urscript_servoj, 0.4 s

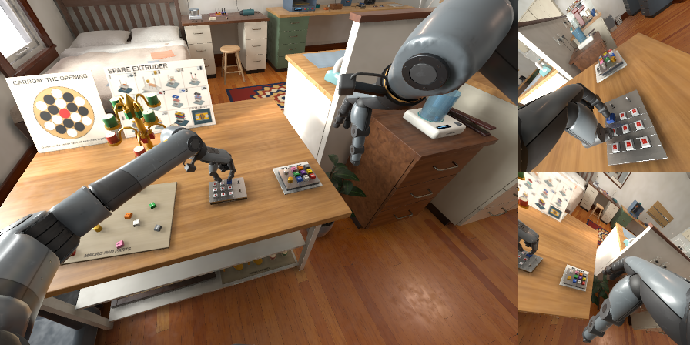R joints 58 70 -24 118 -110 97 -129, 493 -154 1142, 0 0 -100, 100 0 0, 96, tips 17 -13 122, 29 106 123, 6 107 125, -18 107 121. L joints 40 47 -40 87 79 -58 -28, 635 163 850, -1 -3 -100, -52 86 -3, 9, tips 17 -28 124, 25 -64 125, 6 -44 75, -13 -40 67. Torso joints 650. Camera 130 5 1406, 69 5 -72, 7 -100 0
servoj([1.0136, 1.2250, -0.4199, 2.0651, -1.9242, 1.6946, -2.2536]) # right
rq_move(0) # right
set_thumb([0.017, -0.013, 0.122]) # right
set_index([0.029, 0.106, 0.123]) # right
set_middle([0.006, 0.107, 0.125]) # right
set_ring([-0.018, 0.107, 0.121]) # right
servoj([0.7029, 0.8162, -0.7036, 1.5210, 1.3756, -1.0190, -0.4857]) # left
rq_move(231) # left
set_thumb([0.017, -0.028, 0.124]) # left
set_index([0.025, -0.064, 0.125]) # left
set_middle([0.006, -0.044, 0.075]) # left
set_ring([-0.013, -0.040, 0.067]) # left
set_torso([0.650])

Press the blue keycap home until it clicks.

servoj([0.7080, 0.8239, -0.6994, 1.5347, 1.3755, -1.0330, -0.4734]) # left
rq_move(230) # left
set_index([0.025, -0.065, 0.125]) # left
set_middle([0.006, -0.044, 0.074]) # left
set_ring([-0.013, -0.040, 0.066]) # left
